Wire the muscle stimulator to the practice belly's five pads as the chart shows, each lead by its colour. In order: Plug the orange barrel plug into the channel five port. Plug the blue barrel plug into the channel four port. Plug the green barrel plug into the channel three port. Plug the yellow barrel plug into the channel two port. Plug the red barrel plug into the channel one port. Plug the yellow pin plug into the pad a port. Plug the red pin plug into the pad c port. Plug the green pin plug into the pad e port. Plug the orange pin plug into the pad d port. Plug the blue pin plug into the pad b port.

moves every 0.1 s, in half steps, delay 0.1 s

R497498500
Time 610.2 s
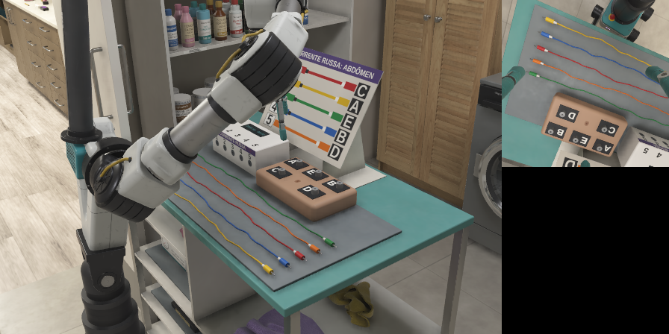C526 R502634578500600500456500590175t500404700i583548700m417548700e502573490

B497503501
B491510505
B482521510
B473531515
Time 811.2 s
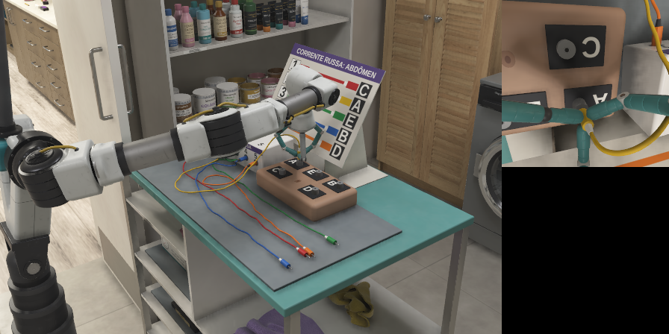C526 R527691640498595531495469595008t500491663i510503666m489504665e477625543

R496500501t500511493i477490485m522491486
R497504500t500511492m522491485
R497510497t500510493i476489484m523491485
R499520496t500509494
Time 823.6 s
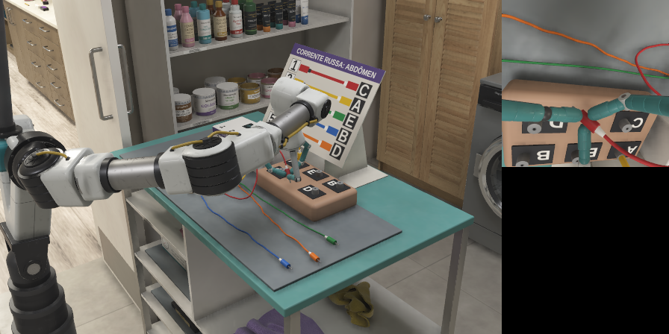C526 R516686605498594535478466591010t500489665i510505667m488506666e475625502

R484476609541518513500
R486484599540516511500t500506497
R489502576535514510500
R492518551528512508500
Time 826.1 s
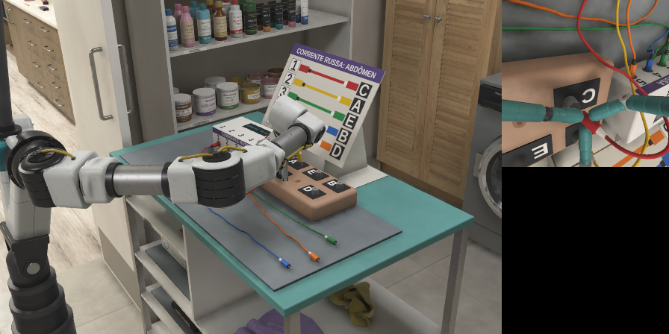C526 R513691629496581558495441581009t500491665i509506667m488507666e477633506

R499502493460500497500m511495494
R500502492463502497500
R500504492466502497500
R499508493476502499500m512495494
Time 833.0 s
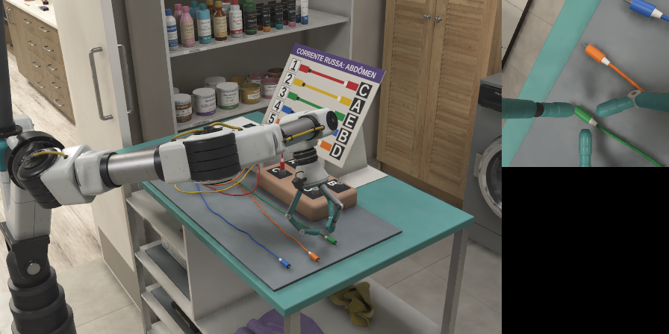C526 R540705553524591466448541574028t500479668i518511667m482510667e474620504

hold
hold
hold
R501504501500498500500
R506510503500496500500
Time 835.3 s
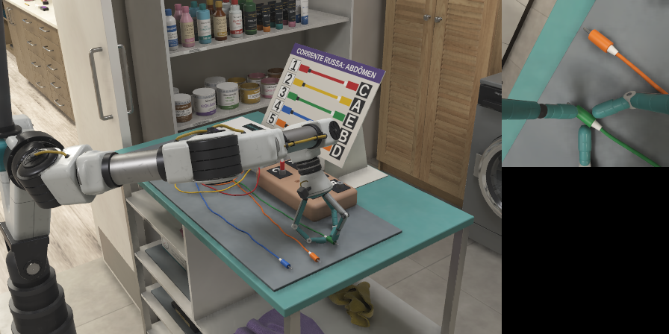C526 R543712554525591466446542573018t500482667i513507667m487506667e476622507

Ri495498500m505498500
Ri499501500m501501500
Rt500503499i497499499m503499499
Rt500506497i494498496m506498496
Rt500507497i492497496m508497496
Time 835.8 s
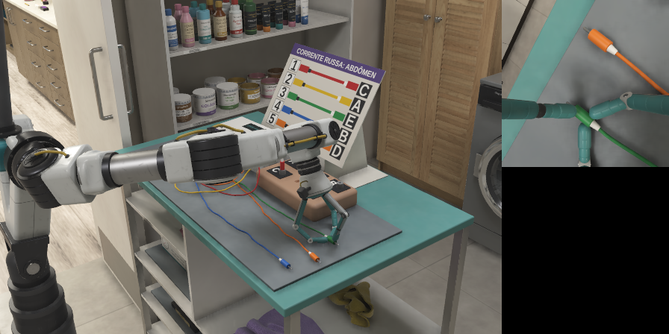C526 R543712554526591466446543572015t500483667i511506667m489505667e476622507

Rt500506497
R497498500t500505498i494497497
R497494500
R497484500
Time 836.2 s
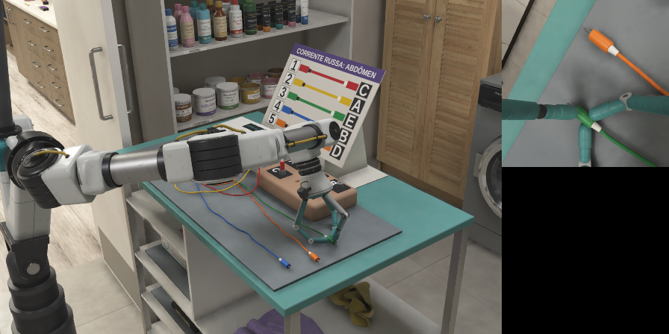C526 R543712553525590466446543572014t500484666i511506666m489506666e476622507

R497472500
R496466501
R494468500
R497478500
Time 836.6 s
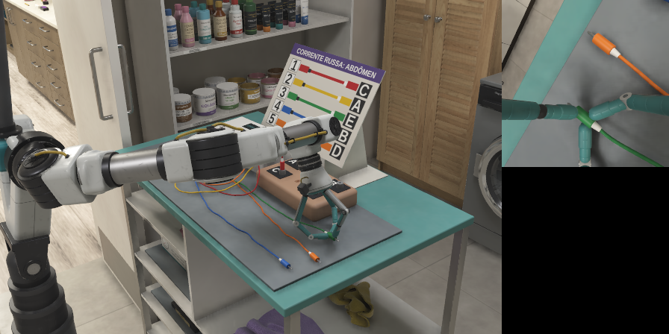C526 R543709554525591466446543572014t500484666i511506666m490506666e475621506

R497486500
hold
hold
hold
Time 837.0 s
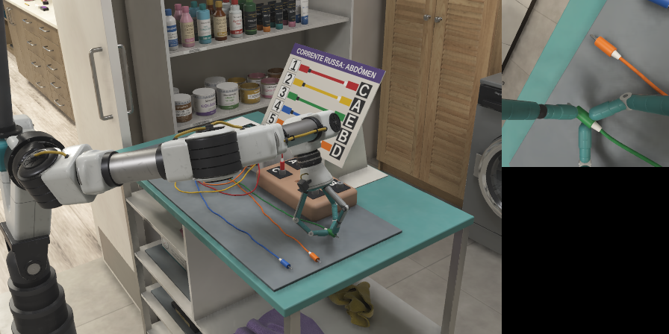C526 R543707553525590466446543572014t500484666i511505666m490506666e475620506

hold
R497492503503502500500t500506497i492496496m508495496
R497484508506502503500t500508495i489494494m511494494
R497468520514506506500t500509495
R499454535523510508500
R499448555531516511500
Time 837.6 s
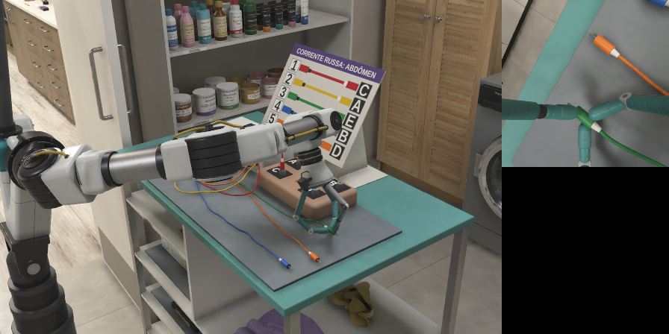C526 R542704556523592469446538575013t500484666i510505666m490505666e475619506

R497452571535518513500
R496458583538518513500
R496462589540518514500
R496462592541518513500
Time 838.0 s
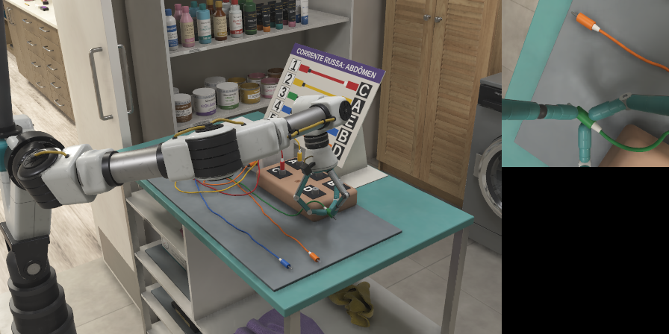C526 R542698566515598484452521585013t500484666i510505666m490505666e475620508

R496464592541518513500
R497466591540518514500
R496466589540520514500
R494468591540518514500
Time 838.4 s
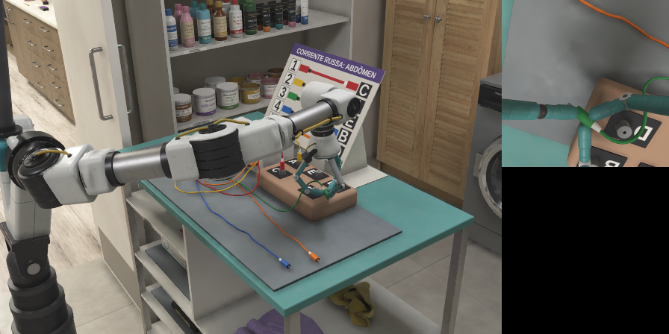C526 R541692583506600505460498592013t500484666i510505666m490505666e476622512

R494468591541520513500
R494468591541518513500
R496468592541520513500e507520521
R494468591540518514500
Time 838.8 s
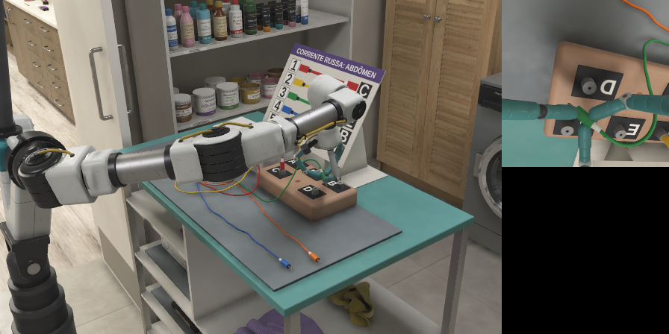C526 R540687599500596527472474592013t500484666i510505666m490505666e478625515

R494470591538518513500
R493474586538518513500
R494482579538518513500
R494500562534516511500
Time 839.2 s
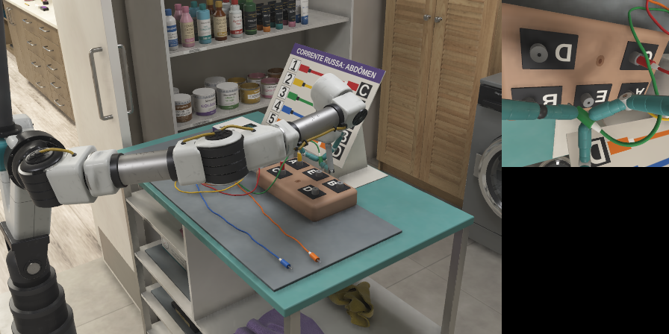C526 R540682617496587550486450586013t500484666i510505666m490505666e478630519

R494516540530514510500
R494528520521510507500
R496528507514506503500
R496520504
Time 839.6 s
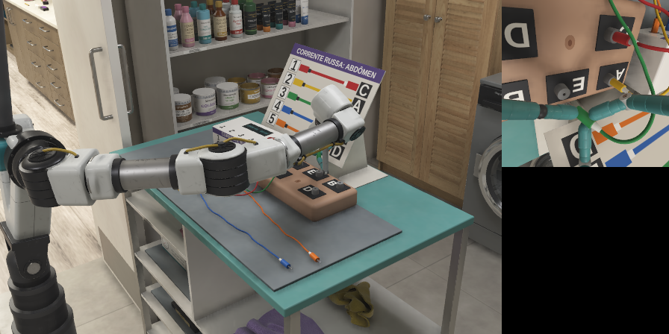C526 R539684625496579562494438578013t500484666i510505666m490505666e479635516

R496512501
hold
hold
R497498500
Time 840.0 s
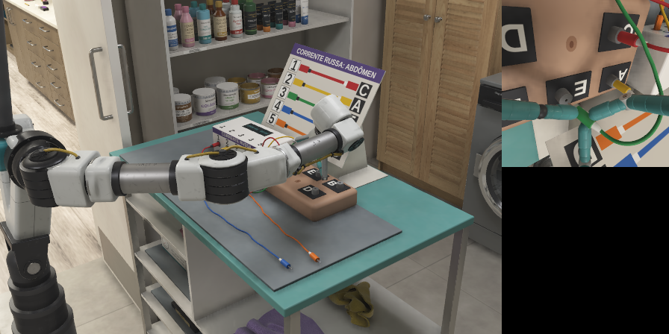C526 R539686625496577564495436576013t500484666i510505666m490505666e479637515

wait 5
R494496500
hold
hold
hold
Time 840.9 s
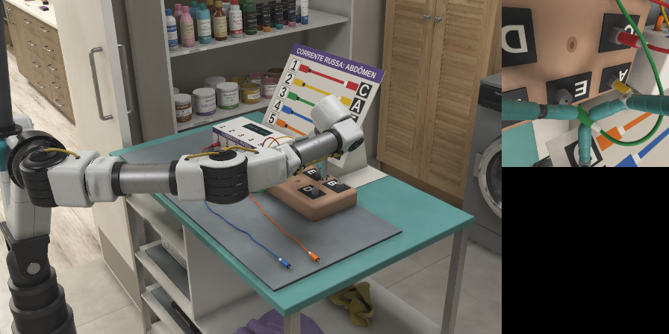C526 R539686625496577564495436576013t500484666i510505666m490505666e479637514

hold
R497502500
R496508501500502500500
R496512501
R496512501
R497506500500500500500
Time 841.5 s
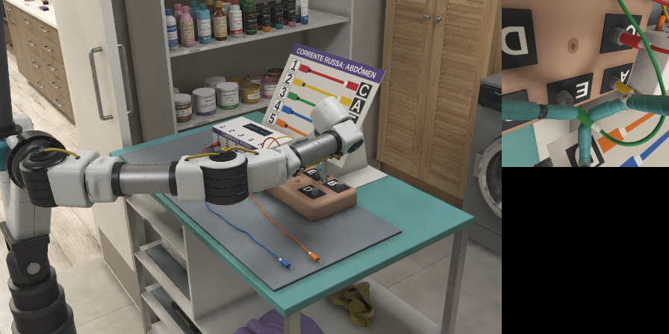C526 R539688625496577564496436576013t500484666i510505666m490505666e479638514

hold
hold
hold
hold
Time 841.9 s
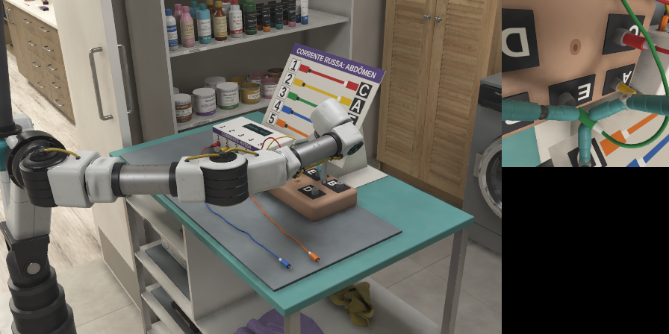C526 R539689625496577564496436576012t500486665i510505666m490505666e479638514

R496502499492500500500i488495494m512494494
R497504497483500500500
R496502496473500499500
R497502494467500499500t500505497m512494493
R499500490462500499500
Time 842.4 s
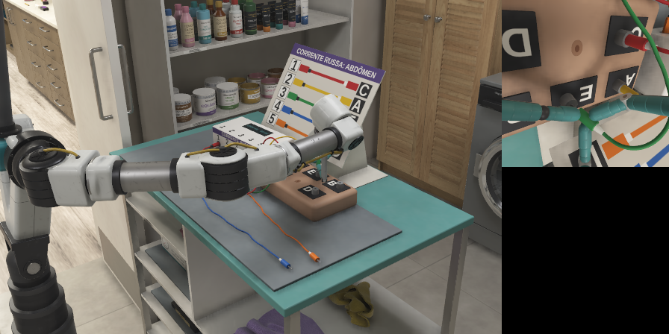C526 R539690625496582557495443582011t500487665i510506666m490506666e479634520

R499500490462500499500
R499502487462502499500t500503499m512494494
R499506490466502497500t500501500i489495495m511495495
R499510490476502499500
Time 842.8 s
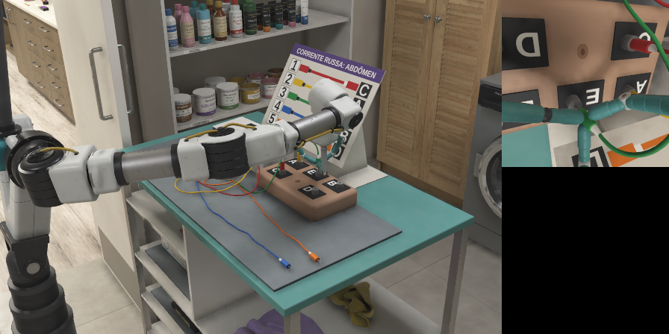C526 R539690622497592539495461592008t500491663i510504665m490504665e478628531

R499512493t500501499
R499514493494500500500i489496495
Rt500503499i487495494m513494494
R497502497
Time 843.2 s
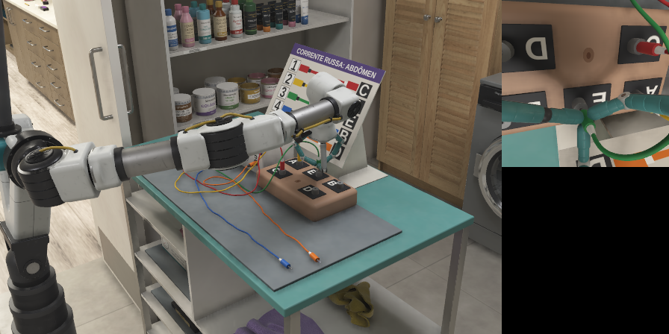C526 R539691621498595531495468595008t500491662i510503665m489504665e478628534

R497496500
Rt500504499i487495494
Rm514495494
hold
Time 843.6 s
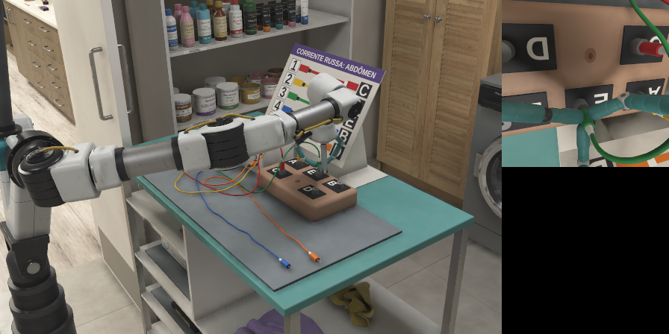C526 R540692621498595531495469595007t500491663i510503666m489503666e478628534

R496494499t500505498i486495493m515494493
hold
Ri486494493
R496496501t500510494i480491488m521490487
R496500501t500514491i475488483m526488483
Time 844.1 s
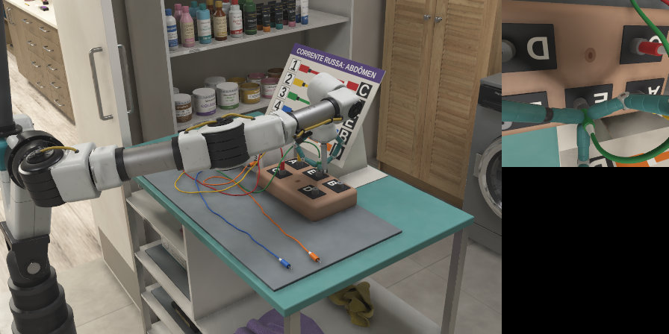C526 R540692621498595531495469595007t500492664i510503667m490503667e478627534

R496504501t500514490i474488482m526488482
R497508497t500514491
R496518496
R497532494
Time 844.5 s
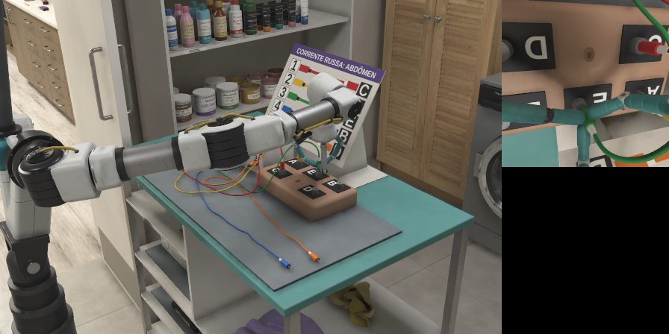C526 R540692621498595531495468595006t500493663i510503667m490504667e478628534

R497538494
hold
hold
hold
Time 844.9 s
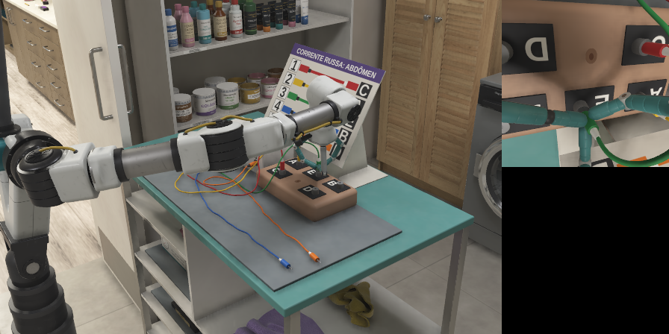C526 R540693621498595532495468594005t500496659i510505667m490506667e478629533

R497522497
R497510500
R497506500
R497504500497500500500
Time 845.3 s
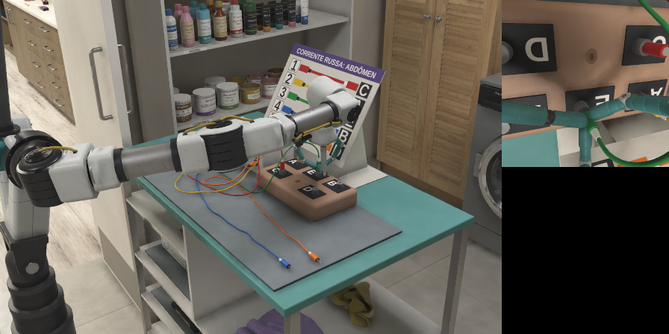C526 R540693621498595532495468595005t500496660i510505667m490506667e478629534

hold
hold
Rt500510495
Rt500505499i481490488m519489487
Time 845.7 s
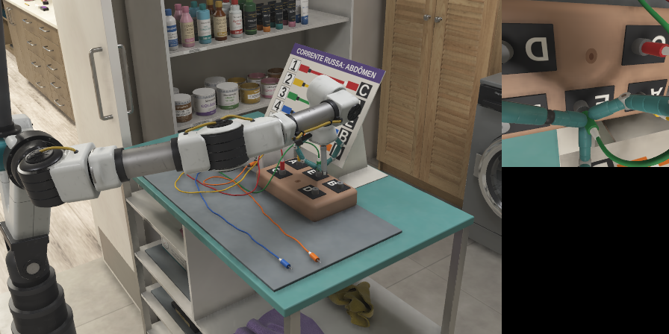C526 R540693621498595531495469595005t500495660i510505668m490505668e478628534

Rt500496504i494498495m506497495
Rt500489507i504503499m497503499
Rt500488507i505505500m495504500
Rt500491504i505505501m495504501
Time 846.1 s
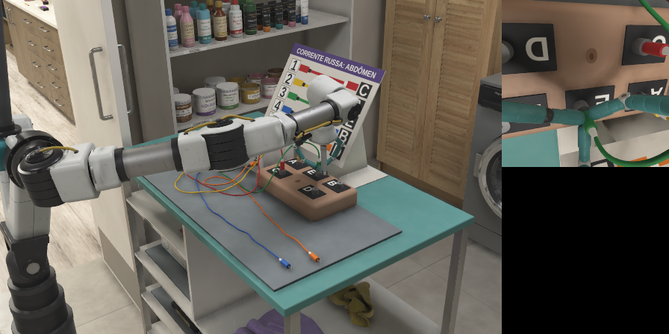C526 R540694621498595531495469595013t500487666i512506666m488506666e478629534

Rt500497501i503503501m497502501
Rt500500499i501500500
Rm501500500
R496498501t500501500i499499500
